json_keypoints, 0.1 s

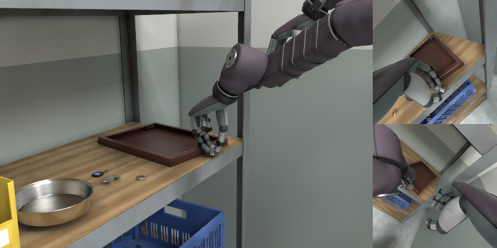R 521 -49 205, 0 0 -100, 100 0 0, 29, tips 15 20 139, 21 64 140, 4 64 140, -12 66 136, -27 68 121. L 662 97 25, 1 0 -100, -98 19 -1, 10, tips 17 -27 140, 24 -54 140, 5 -49 139, -9 -37 57, -23 -36 52. Camera 179 945 341, 53 -81 -25, -84 -55 -2
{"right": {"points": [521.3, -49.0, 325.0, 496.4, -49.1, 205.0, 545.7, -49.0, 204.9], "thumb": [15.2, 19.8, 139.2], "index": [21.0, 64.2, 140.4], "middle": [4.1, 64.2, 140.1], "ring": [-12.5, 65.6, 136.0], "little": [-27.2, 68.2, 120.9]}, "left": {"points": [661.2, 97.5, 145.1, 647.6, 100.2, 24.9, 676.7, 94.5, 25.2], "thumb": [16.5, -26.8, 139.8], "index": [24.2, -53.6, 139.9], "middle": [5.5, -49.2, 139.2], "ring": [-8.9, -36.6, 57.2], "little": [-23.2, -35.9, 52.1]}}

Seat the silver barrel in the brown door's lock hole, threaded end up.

{"right": {"points": [521.5, -48.8, 324.9, 496.3, -48.9, 204.9, 546.3, -48.9, 204.9], "thumb": [14.8, 19.1, 139.3], "index": [21.0, 64.4, 140.5], "middle": [4.1, 63.7, 140.2], "ring": [-12.5, 65.5, 136.1], "little": [-27.3, 68.5, 120.8]}, "left": {"points": [676.3, 95.7, 141.1, 666.5, 97.4, 21.1, 686.2, 93.6, 21.1], "thumb": [15.2, -37.5, 137.2], "index": [23.2, -49.7, 138.4], "middle": [5.7, -48.9, 139.2], "ring": [-8.9, -36.6, 57.1]}}
